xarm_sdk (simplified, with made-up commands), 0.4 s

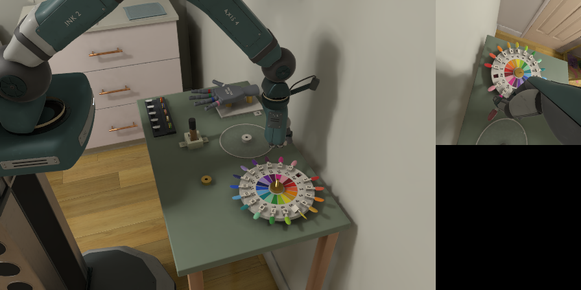R 621 38 899, 23 56 -80, -31 -74 -60, 0, tips 45 51 116, 20 48 121, 5 33 82. Base. Camera 374 -697 1517, 9 76 -64, 99 -13 -2
arm.set_servo_cartesian([621.0, 38.0, 899.2, -143.0, -0.1, -22.6])
arm.set_gripper_position(0)
arm.move_thumb(45.1, 50.7, 115.9)
arm.move_index(20.1, 47.7, 121.2)
arm.move_middle(5.5, 33.1, 82.1)
base.move(0.0, 0.0, 0.0)

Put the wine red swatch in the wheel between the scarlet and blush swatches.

arm.set_servo_cartesian([650.2, -12.4, 879.4, -143.0, 0.0, -58.8])
arm.move_thumb(43.4, 51.4, 115.8)
arm.move_index(20.1, 47.1, 121.0)
arm.move_middle(5.4, 33.7, 81.8)
base.move(0.2, 0.0, 0.0)
